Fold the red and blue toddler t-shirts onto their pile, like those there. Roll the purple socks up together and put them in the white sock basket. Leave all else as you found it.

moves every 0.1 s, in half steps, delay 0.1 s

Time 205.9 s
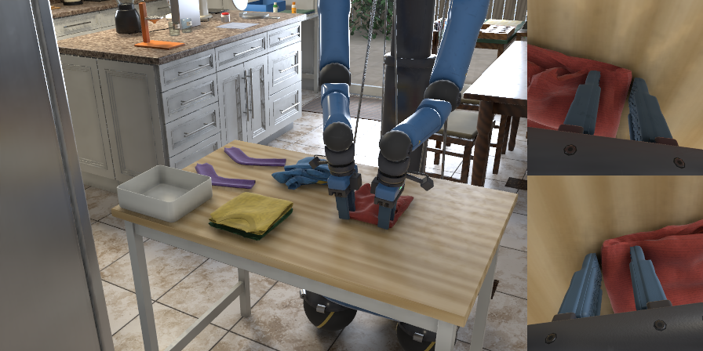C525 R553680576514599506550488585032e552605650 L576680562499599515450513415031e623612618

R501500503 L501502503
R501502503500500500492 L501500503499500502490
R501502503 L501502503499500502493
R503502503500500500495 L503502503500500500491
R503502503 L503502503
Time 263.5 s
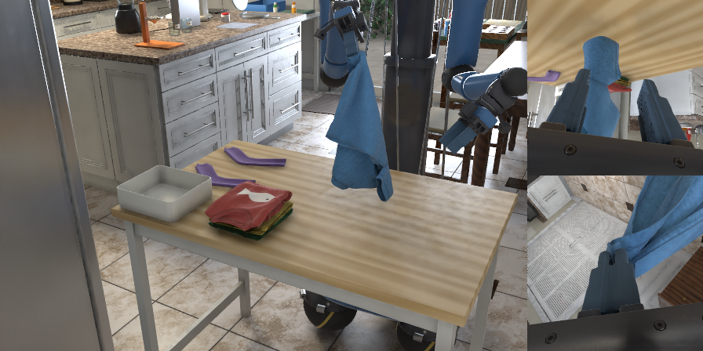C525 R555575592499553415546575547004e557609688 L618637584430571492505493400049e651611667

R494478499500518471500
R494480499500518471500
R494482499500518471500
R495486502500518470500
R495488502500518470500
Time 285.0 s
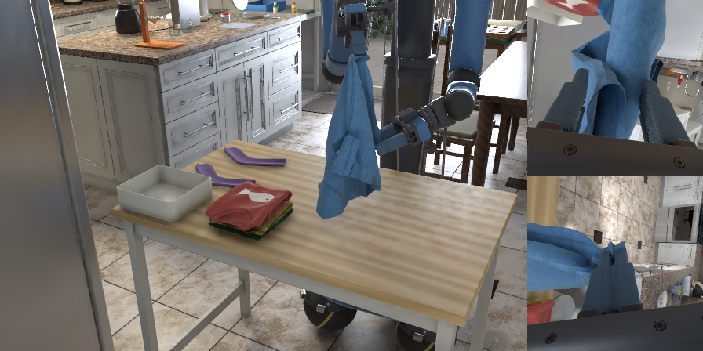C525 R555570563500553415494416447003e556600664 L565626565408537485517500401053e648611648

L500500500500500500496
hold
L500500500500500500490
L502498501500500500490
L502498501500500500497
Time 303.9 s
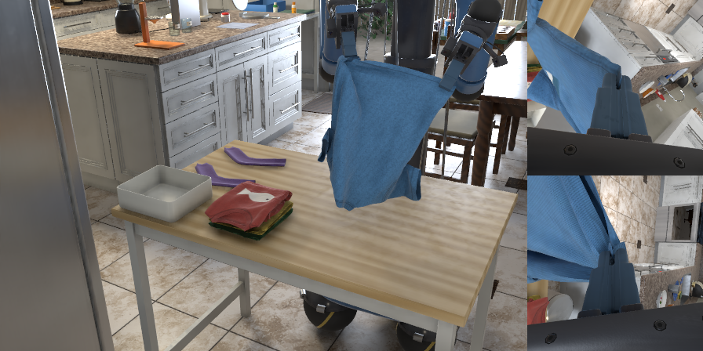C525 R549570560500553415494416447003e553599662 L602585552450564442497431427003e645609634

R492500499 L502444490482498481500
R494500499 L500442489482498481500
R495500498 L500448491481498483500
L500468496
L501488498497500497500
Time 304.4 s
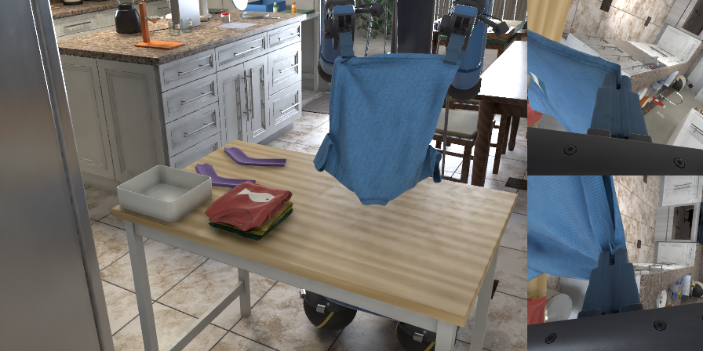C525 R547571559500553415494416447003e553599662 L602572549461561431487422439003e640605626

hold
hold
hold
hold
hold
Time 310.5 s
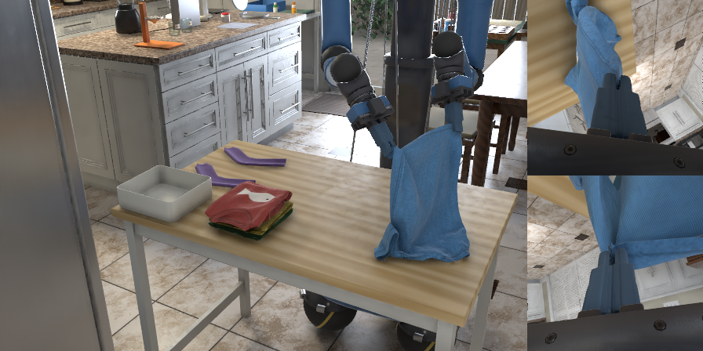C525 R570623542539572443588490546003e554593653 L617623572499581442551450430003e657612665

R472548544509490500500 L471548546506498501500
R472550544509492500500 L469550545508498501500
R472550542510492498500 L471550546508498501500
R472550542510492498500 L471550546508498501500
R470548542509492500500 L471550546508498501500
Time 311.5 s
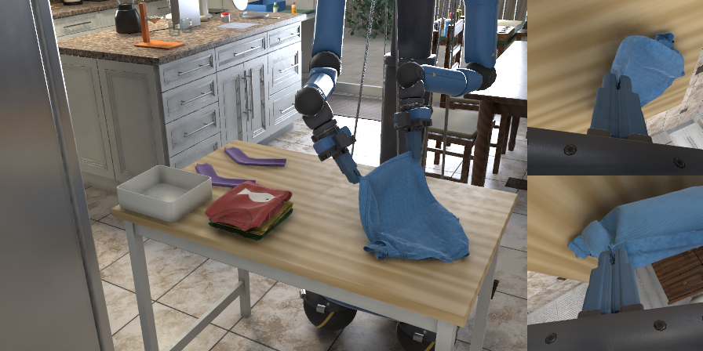C525 R555650566548580464579478558003e546599664 L601650598501588453555460427003e667610667

R469550545510492498500 L465550548510496502500
R466552546511492496500 L465552550512496503500
R465554548511492496500 L464552552510496502500
R465552548508492497500 L464550552510496502500
R468546547508492497500 L465546550510496502500
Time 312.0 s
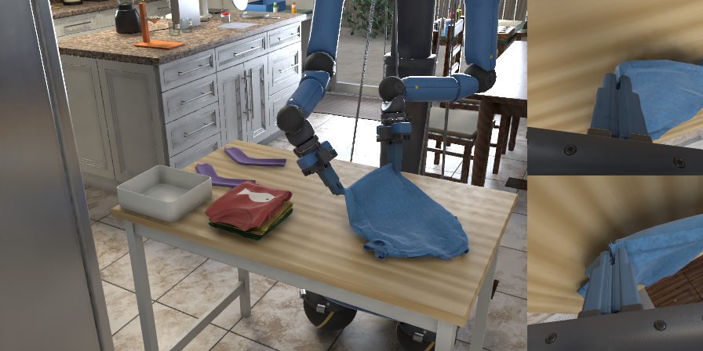C525 R546665579553581475573471561003e542600666 L591665611502592460558467426003e666611663

R469540545509492495500 L468542547510496502500
R471534540509494495500 L472534544509498504500
R475528537507496494500 L473528541507498503500
R478522534507496494500 L475522537505498502500
R481516529504496495500 L476516533505498502500
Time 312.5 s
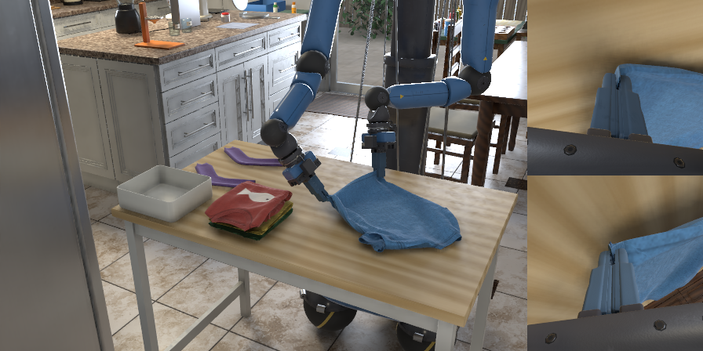C525 R538675590558580484568463563003e537598666 L583675623501594467561474426003e661611660

R488508517503496497500 L487510520
hold
R500500500
hold
hold
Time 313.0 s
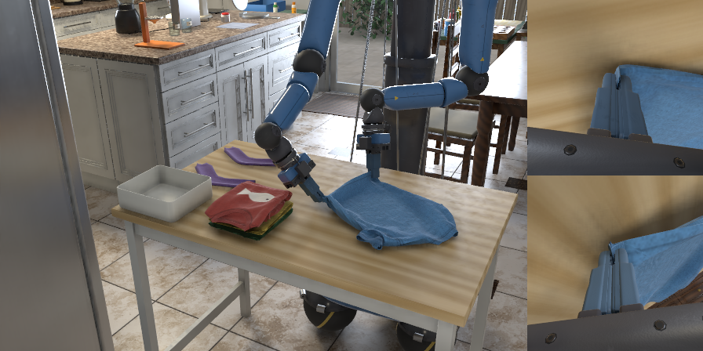C525 R536677593560579487566460564003e534597665 L580677627500595469562475425003e659612659

hold
hold
L498504504
L495506506500500500510
L494504508500500500506
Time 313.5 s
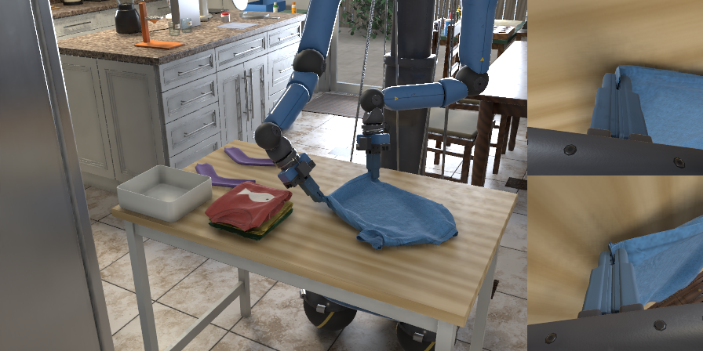C525 R536677593560579487566460564003e534597665 L580677628500595469562475425003e658612659

L495500506500500500513
L495500506
L495500506500500500512
hold
L499496502
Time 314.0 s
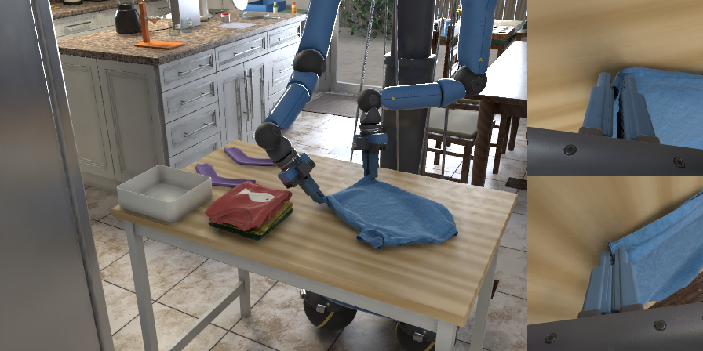C525 R536677593560579487566460564003e534597665 L579678629500595469562475425018e657612658

L499480502
L499462502
L500450500
L501450498
L505464489503512497500
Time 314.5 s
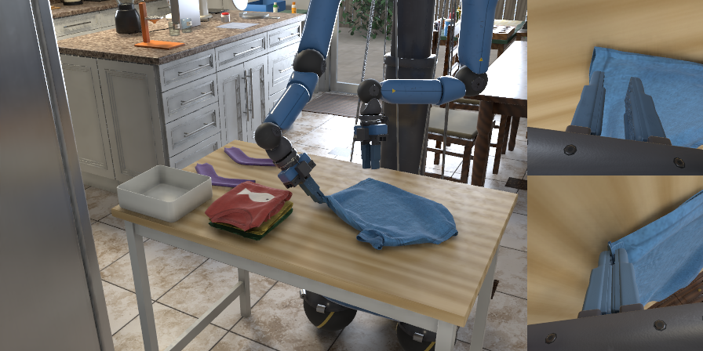C525 R536677593560579487566460564003e534597665 L579669629500595469562475425024e658612658

L507480475508524497500
L513488456509528495500
L517490437509528495500
L520492421508528497500
L521494413508528497500
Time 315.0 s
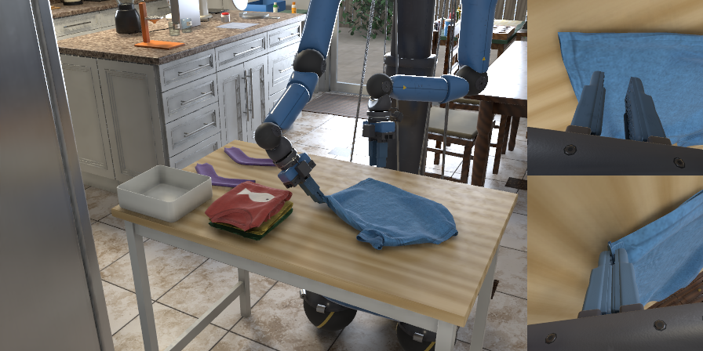C525 R536677593560579487566460564003e534597665 L582664615497597477540481411024e658612660

L521494409508530497500
L519494408507530494500
L514496414507530494500
L508498423506528496500
L502498431503528497500
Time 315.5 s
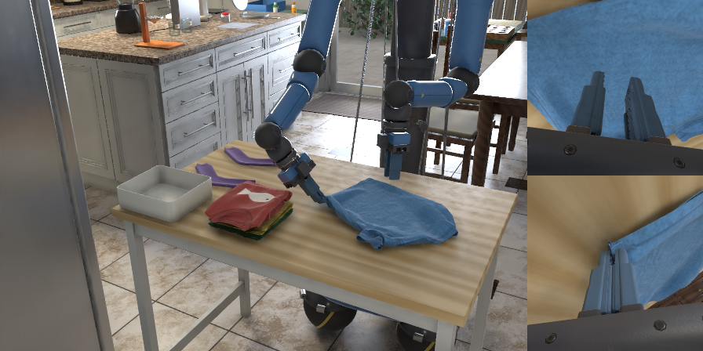C525 R536677593560579487566460564003e534597665 L587663594495599486516487402024e650612656

L500500436502530496500
L497500442499530497500
L497500442499530497500
L495502443499530497500
L495504443499530497500
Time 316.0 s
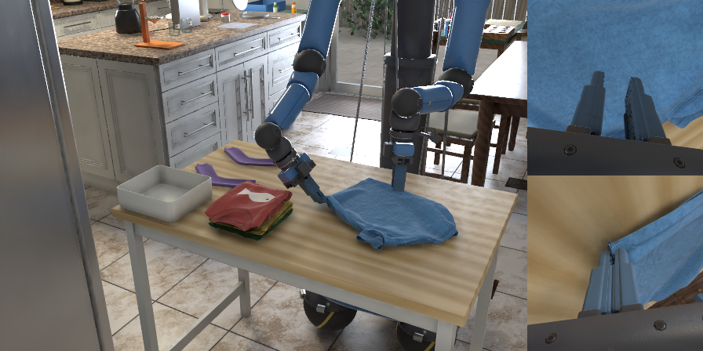C525 R536677593560579487566460564003e534597665 L586663575494599489485488402024e640610643

L494504445501530498500
L491504446501530498500
L490506445499530497500
L488508449499530497500
L484508451499530497500
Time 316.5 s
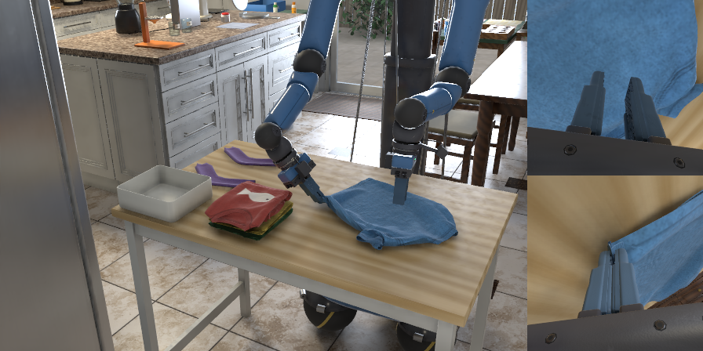C525 R536677593560579487566460564003e534597665 L584665561493599491460489409024e635607633

L483508455499528497500
L491504472501518498500
L497500492500506500500
hold
hold
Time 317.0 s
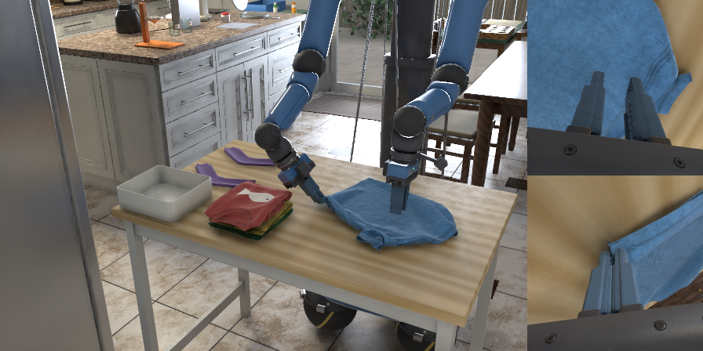C525 R536677593560579487566460564003e534597665 L581667553493599492445490417024e630602624

hold
hold
hold
hold
Re505518509 Le501512498
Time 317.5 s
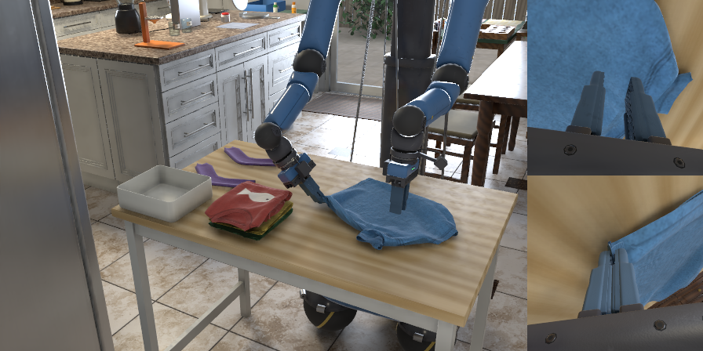C525 R536677593560579487566460564003e534597665 L581667554493599492445490417024e630603624

Re506530511 Le500522500
R501498503e507536514 L502498501e500526500
Re505536513 Le500528500
R500498500e505540513 L500498500e498532499
Re506544511 Le499536497
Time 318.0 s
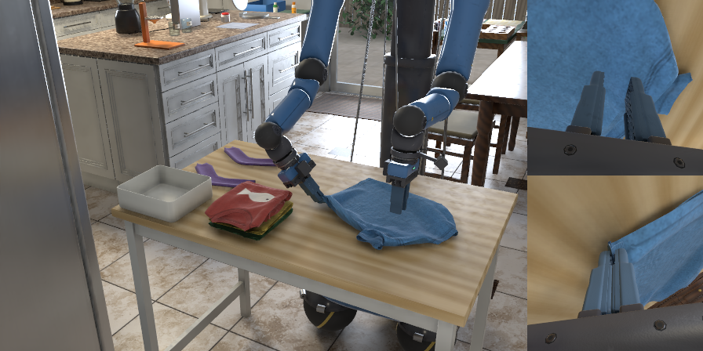C525 R536676593560579487566460564003e536605668 L581666554493599492445489417024e630608625

Re506546511 Le499538497
Re505546509 Le497538497
Re503546508 Le498538495
Re504546506 Le496538494
Re502544505 Le496538494
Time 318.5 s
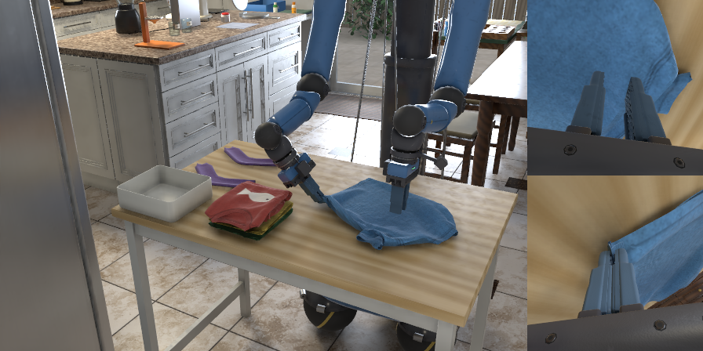C525 R536676593560579487566460564003e537617671 L581666554493599492445489417024e629619624

Re501540503 Le496534494
Re501538503 L500500500e496532494
R500500500e499534502 Le496528494
Re500530500 Le496524494
Re500524500 L500500500e496520494
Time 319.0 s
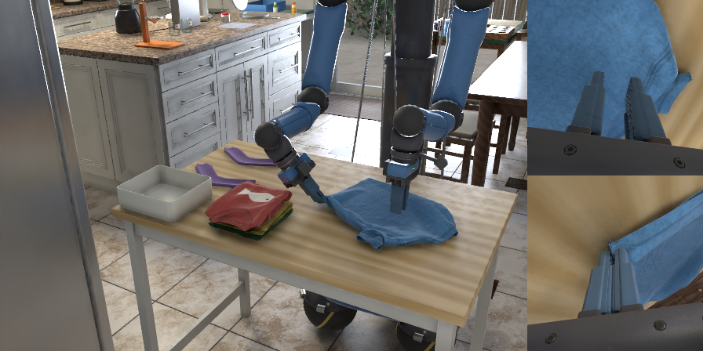C525 R536676593560579487566460564003e538628671 L581666553493599492445489417024e628628622

R500500500 Le497516497
hold
hold
hold
L502502501
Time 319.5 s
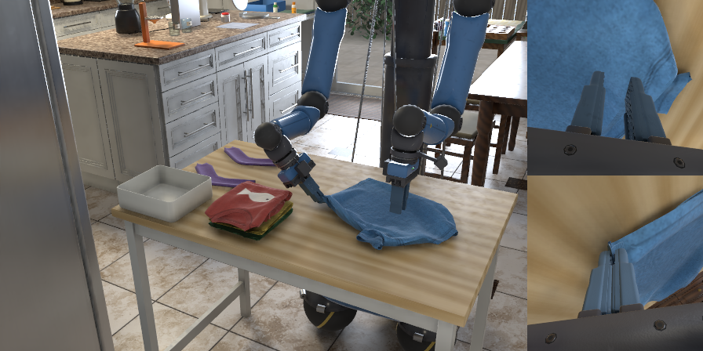C525 R536676593560579487566460564003e538632671 L581666553493599492445489417024e628631621

hold
hold
L496502498
L480506487503504499500
L462510472504508495500
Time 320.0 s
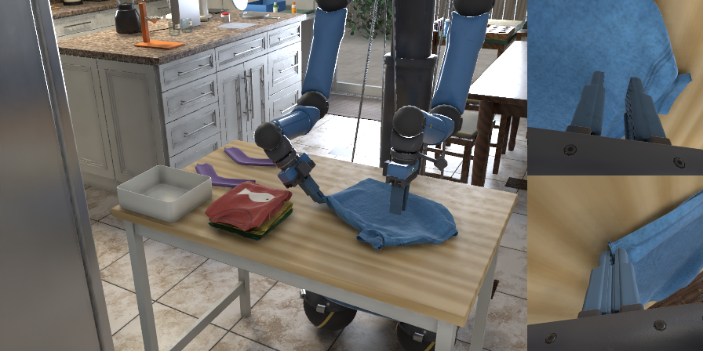C525 R536676593560579487566460564003e538632671 L579667552493600493444490418024e626630620

L454514466505510494500
L452514465504510495500
L453514468504510495500
L455512469504510495500
L456512467503510497500
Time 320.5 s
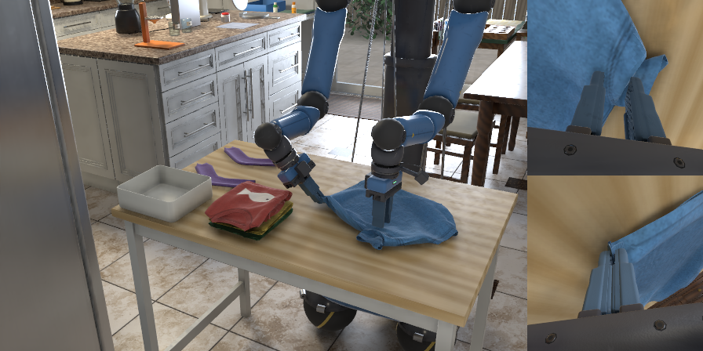C525 R536677593560579487566460564003e538632671 L568671544498600498437497423024e617621610

L457512468503510497500
L473508481
hold
L502500501500500500500
hold
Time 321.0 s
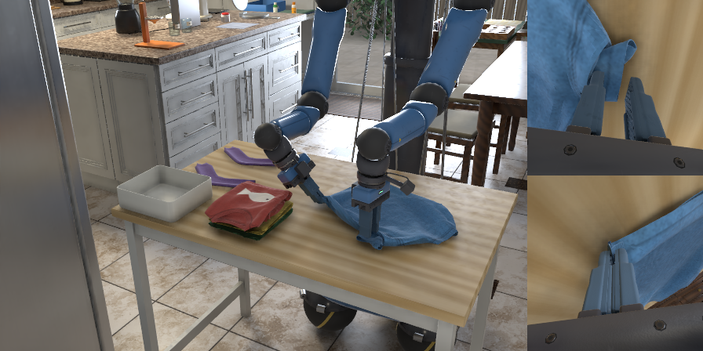C525 R536677593560579487566460564003e538632671 L560673539500600500433500426024e609609602

hold
L497510503
L493518506500500500497
L493518506
L494516504
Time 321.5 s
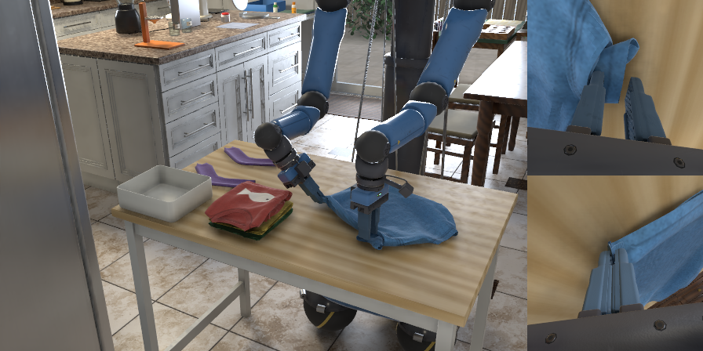C525 R536677593560579487566460564003e538632671 L560675539500600500433500426024e609609602

L496516505
L498516505
L500514504
L501514503
L503514503
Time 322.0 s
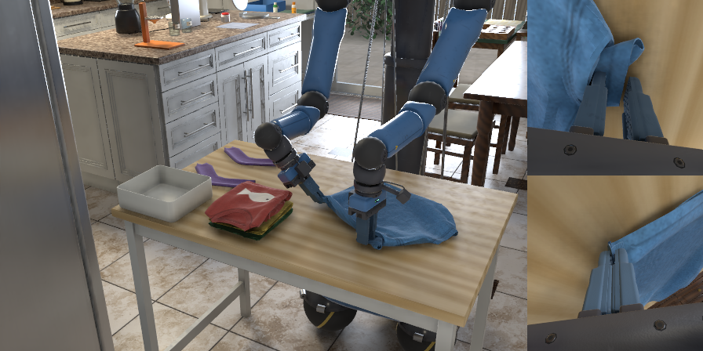C525 R536677593560579487566460564003e538632671 L559680540500600500433500426021e608609602

L503512503
hold
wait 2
L502508501500500500496
hold
hold
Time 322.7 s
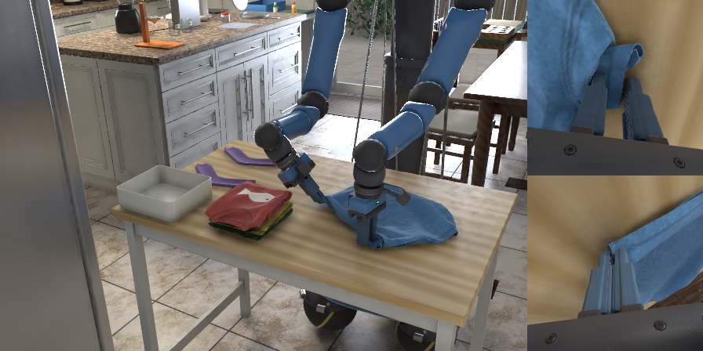C525 R536677593560579487566460564003e538632671 L559681540500600499433500426021e608609602

hold
L501508503502500501495
L502508501
hold
L502508501500500500496
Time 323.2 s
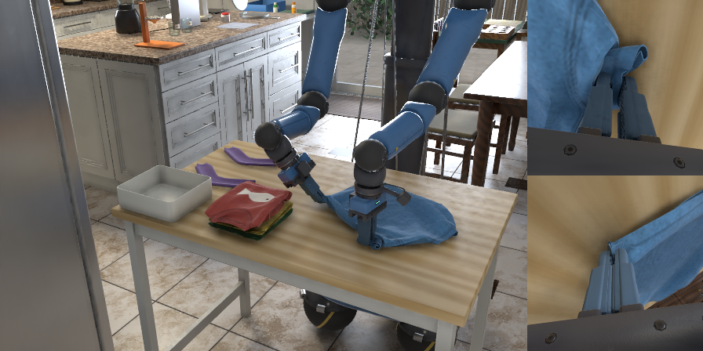C525 R536676593560579487566460564003e538632671 L559681541500600500433500426012e608609602

hold
L502508501500500500497
hold
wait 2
L501508503
hold
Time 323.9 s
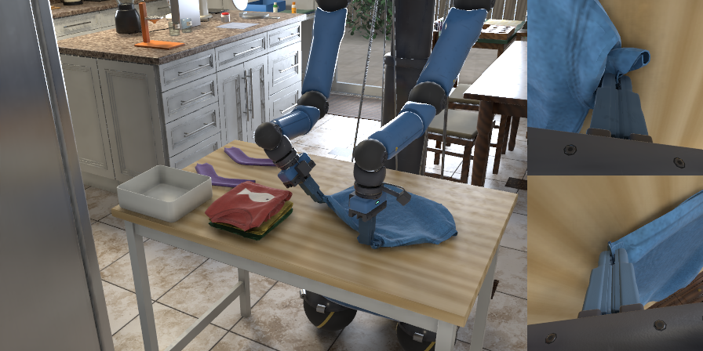C525 R536676593560579487566460564003e538632671 L559681541501600500433500426003e608609602

L502508501
hold
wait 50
R500502500499502508500 L488496503498508505500
R497504501497502516500 L474482504493516510500
R499504502496502518500 L473472501491518511500
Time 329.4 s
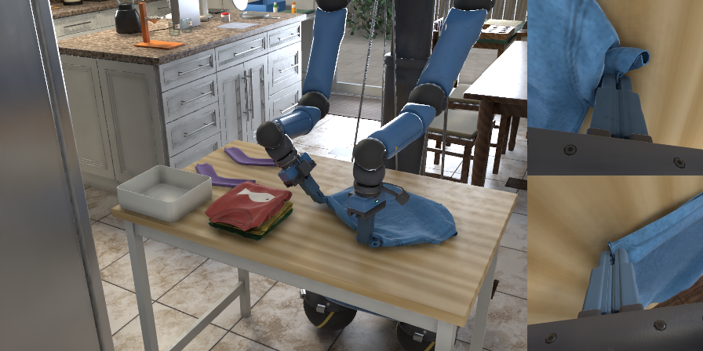C525 R536677593556581486568464563003e538632672 L558680541498600498430497429003e609610603

R499502502496502520500 L481468503491516509500
R501500503497502521500 L493468506491508509500
R503496503500502520500 L503470508491500509500
R505494504500502520500 L509468510491496509500
R506494505500502520500 L513468515491494509500
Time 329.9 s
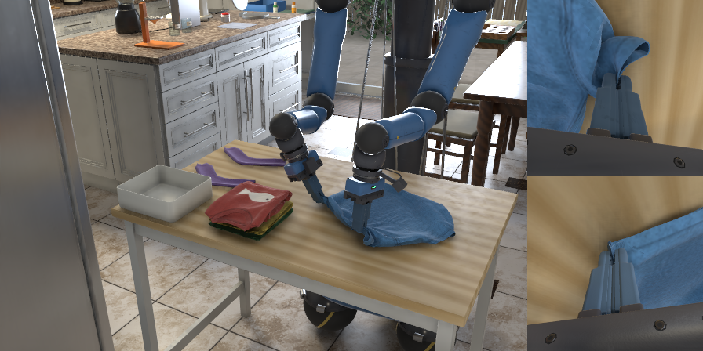C525 R536677594540590483575478563003e543635676 L555672543488599490425485435003e612617609

R506492505499502522500 L515470520491492509500
R506492507499502522500 L515472520491494509500
R506494507501500518500 L515476520492492508500
R506496505500500515500 L516478518492490508500
R506498505500502515500 L517480516492488508500
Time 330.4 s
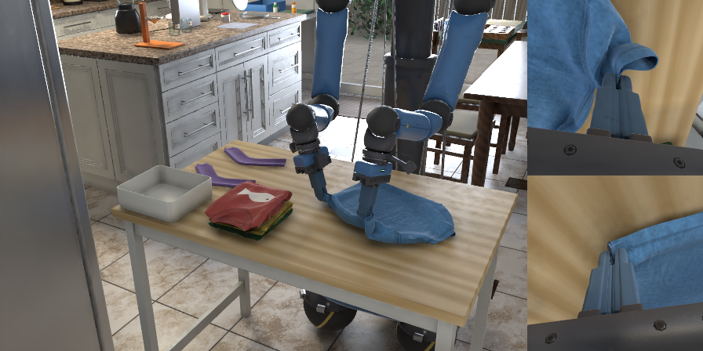C525 R537675595523596483578493562003e548637679 L559664548481596481432473432003e619626618

R506498505500502515500 L519482517492488508500
R506496505500502515500 L522482519492490508500
R506496505500502515500 L524484520492490508500
R506498505500500515500 L525486518490488507500
R506500505501500513500 L523488517490488507500
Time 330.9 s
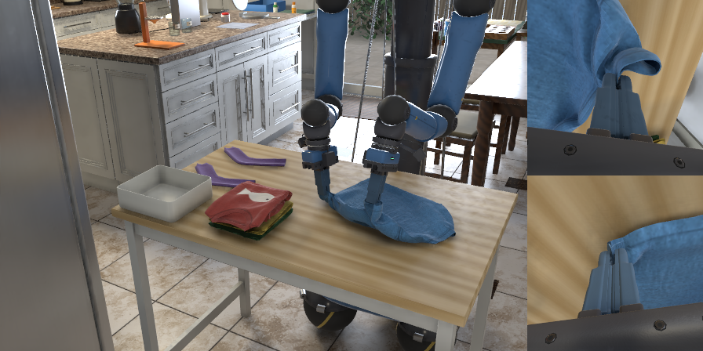C525 R539674596508598482580504560003e551638682 L565659553477593471442463428003e626633626

L515492511
hold
R500500500499500502500
hold
hold
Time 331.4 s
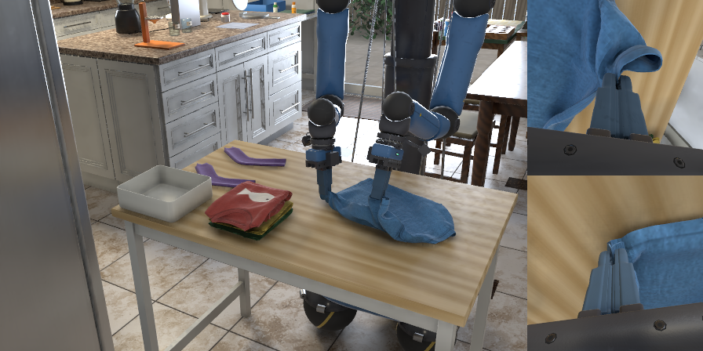C525 R540674597503598483579508560003e552639683 L567658554476591467445460427003e629635630

R500498500
hold
hold
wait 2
R504500502498502504500 L511500509494492504500
R506500505499502508500 L521502516485484509500
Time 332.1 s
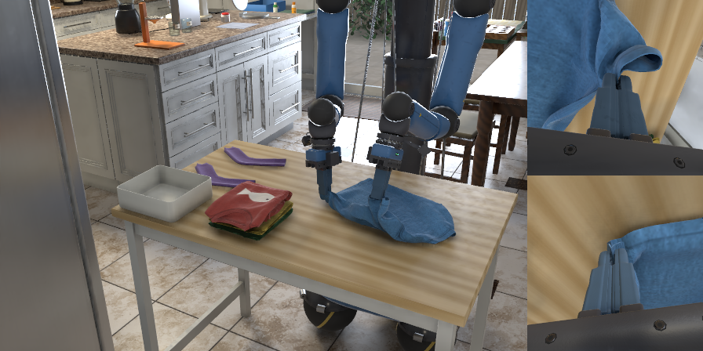C525 R540674597503598483579508560003e552639683 L567658554476591467445460427003e629635630

R508500508498500510500 L524504520483482510500
R506500507497500512500 L524504520483482508500
R506500505495500511500 L524508520485482509500
R506502505496502509500 L522510519485482509500
R506502505498502510500 L522512519483482508500
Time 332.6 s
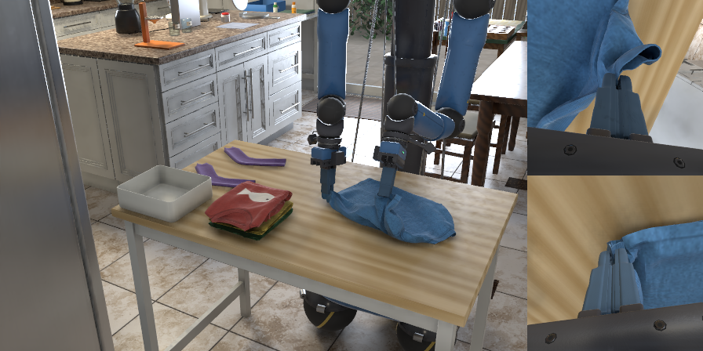C525 R541674598494598480579517559003e555640686 L574659559476584451461445426003e638640642

R506500505498500510500 L524512520483482510500
R506502507497500512500 L526516520483480508500
R508504508496502514500 L526520520484480506500
R506504507495502515500 L525524522482480507500
R506504505495502515500 L525526522482480507500
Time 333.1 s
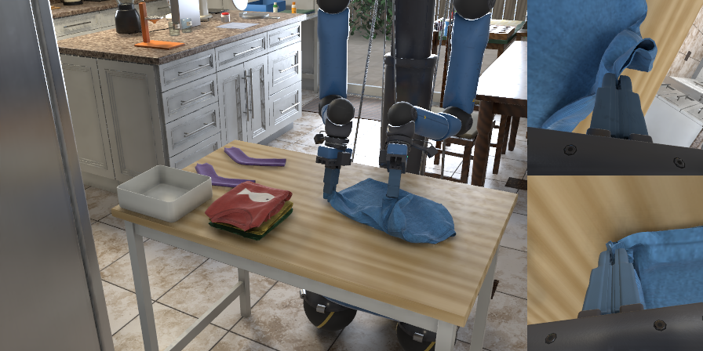C525 R543675600484596478577526558003e556641690 L580663564480573435479432430003e649642654

R508504506498502514500 L524528520484480506500
R506506505498500514500 L522528519484480506500
R506506505495500515500 L519526517484484506500
R506504507493500515500 L516522514487486505500
R504504506492500512500 L512520512489488506500
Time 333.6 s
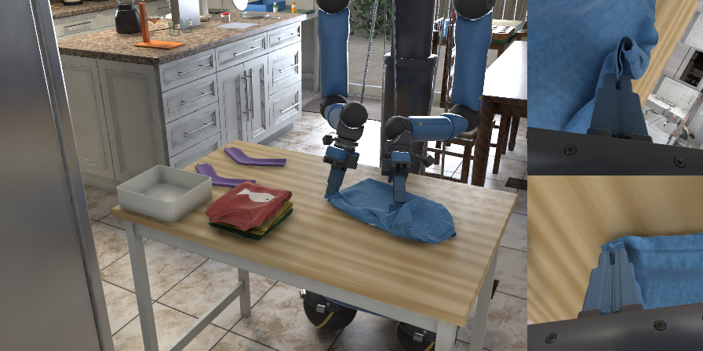C525 R545677601470592475573539556003e558641694 L587671570489560421495420440003e658642662

R504504506495500511500 L511518509491490505500
R502502501497502507500 L506510505495494502500
R500502500
hold
hold
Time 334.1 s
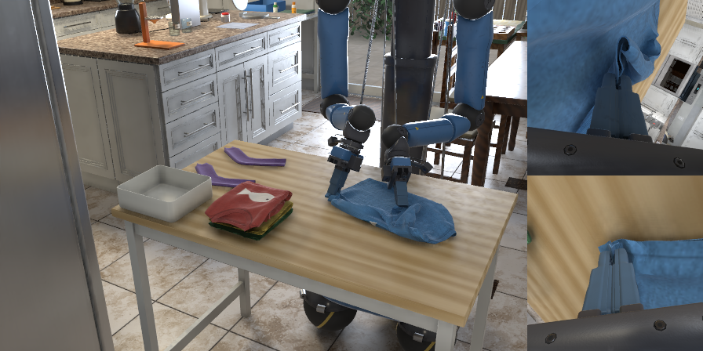C525 R546677602463588471570547553003e559642697 L589674572493555416502416445003e661642663

hold
hold
R500500500500500500510 L501498498499500502506
R500500500500500500517 L500498496499500502512
L500496496
R500498500500500500527 L500494496500500500519
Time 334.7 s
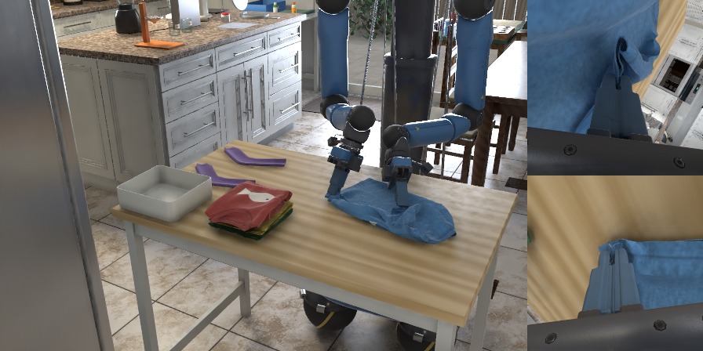C525 R546678602463588471570547554003e559642697 L589674571493554416503416445003e661642663

L501492498
R502496501500500500513 L501492503500500500503
R504490502 L501492513
R504484502 L502488525
R505480504 L504486535
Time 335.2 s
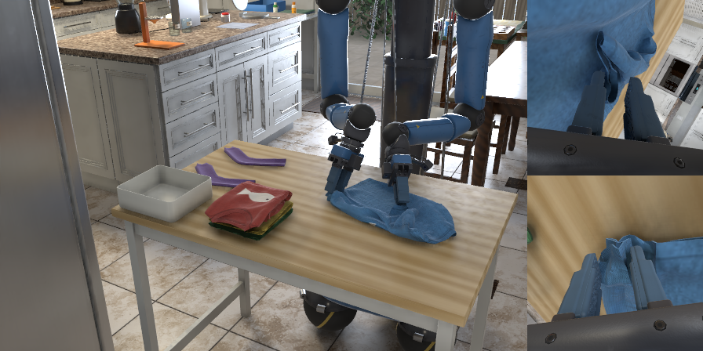C525 R546676603463588471570547553032e559642697 L589672573493555416503416445023e661642663

R508478508 L507486538501500498500
R507478510499498497500 L509484528508508497500
R506480511501498494500 L514484517517516497500
R506480516501500492500 L517482510520520496500
R505480518501500494500 L521482507520522494500
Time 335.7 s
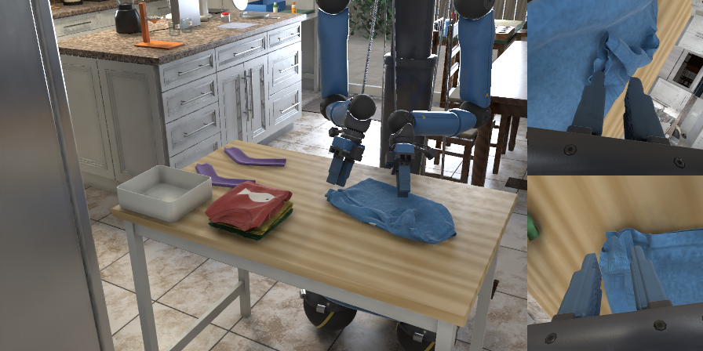C525 R548670605466589471571545554032e559642697 L592668580488561422496421439023e667641666

R506482520499498493500 L525482502520522494500
R508482521499498493500 L526482501520520496500
R509484524501500492500 L529484500518520495500
R509486524501500492497 L531486499518520495500
R510490526499498493500 L533490499520520496500
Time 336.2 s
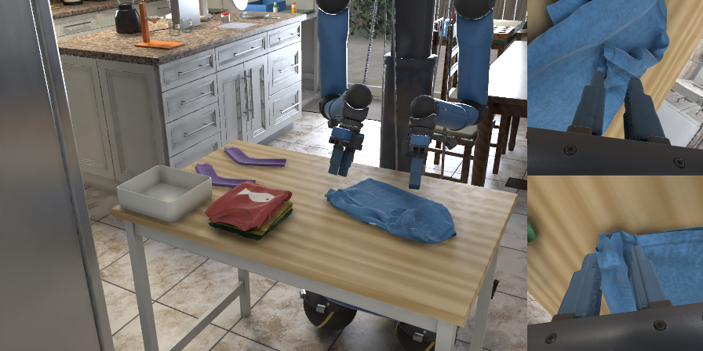C525 R550665611473592471574539555032e558642701 L599663581477575438479434428023e667640672

R512494527499498493500 L532492501520522496500
R515498526501500494500 L536496503514520493500
R519500526501500494497 L540498505509518491500
R525502528 L545502507509516491500
R530502531500500496500 L549502509509516491500
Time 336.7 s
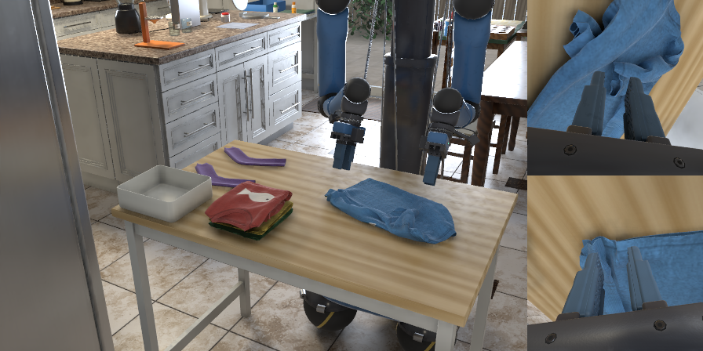C525 R554664618478593470576535555027e558643707 L609662581472584454461446425023e661641674

R534504531500498496500 L551502508509516491500
R536506532500498496497 L556504507509516491500
R538510532501500494500 L560504507509514491500
R539510531 L558506508507514490500
R524506520 L535504505
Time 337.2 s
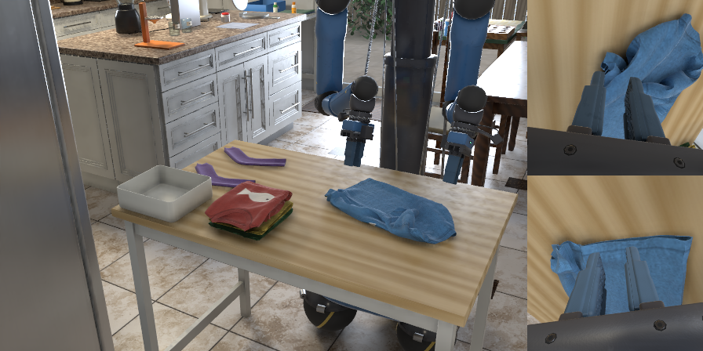C525 R564666627483594470577532556024e556642715 L624663583473590465446456428023e657641676

hold
R500500500 L500500500501500498500
hold
hold
R474500480503498493492 L486500516505496502496
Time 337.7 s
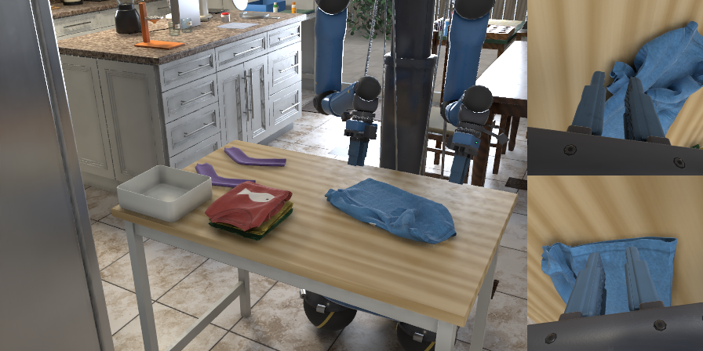C525 R566667628483594470577532556024e555642717 L627663584474591467444458429023e655641676

R449500462508498488485 L473500532512490508492
R443500455508500488500 L465502535514488508500
R451500458509500489477 L463504534515488507488
R462498468509498489500 L459506532515488507500
R475498473507498490500 L456506531514488508500
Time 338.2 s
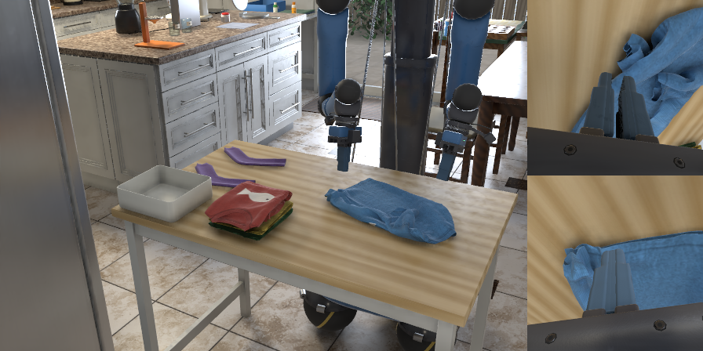C525 R553667618494597477579518559000e557642704 L618664593472593475454464419010e659640677

R486500478506500492500 L452506529516486507500
R492502483505500494500 L448506529519482506500
R498504486506500496500 L444506528519480506500
R502508486506500496500 L439508528519480506496
R502508486504500495500 L439512528521482507500
